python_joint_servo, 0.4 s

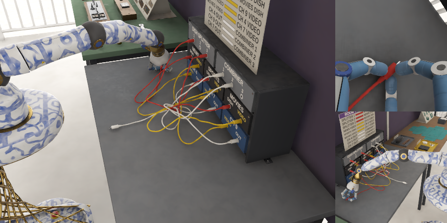R joints -17 80 22 40 3 38 10, 698 388 827, 23 49 -84, 96 1 27, 14, tips 0 -15 133, 13 8 133, -13 7 133. Torso joints 571. Base. Camera 315 -970 1628, 23 76 -60, 96 -30 -1
arm.servo_j([-0.305, 1.399, 0.380, 0.693, 0.055, 0.660, 0.178])
arm.gripper.move(0.014)
arm.move_thumb(0.000, -0.015, 0.133)
arm.move_index(0.013, 0.008, 0.133)
arm.move_middle(-0.013, 0.007, 0.133)
torso.move(0.571)
base.move(0.000, 0.000, 0.000)

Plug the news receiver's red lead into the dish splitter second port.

arm.servo_j([-0.306, 1.405, 0.380, 0.692, 0.054, 0.654, 0.176])
arm.gripper.move(0.000)
arm.move_thumb(0.000, -0.012, 0.131)
arm.move_index(0.009, 0.005, 0.130)
arm.move_middle(-0.008, 0.004, 0.129)
